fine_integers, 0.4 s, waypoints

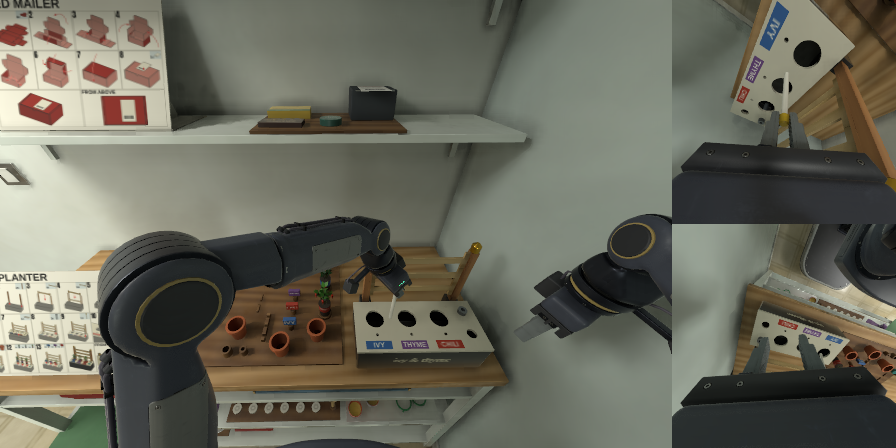R 274 -359 332, 15 7 -99, -43 90 0, 41. L 423 -159 248, 12 -42 -90, 88 46 -10, 13. Base. Camera 59 -2 720, 81 -1 -59, -1 -100 0
27407,-35862,33180,-6554,29036,522,4150,42344,-15892,24811,14168,23960,-4386,1345,0,0,0

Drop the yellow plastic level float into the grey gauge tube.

27406,-35903,33179,-6556,29037,534,4150,43937,-32279,24258,13706,23533,-3676,0,-2,-1,-1
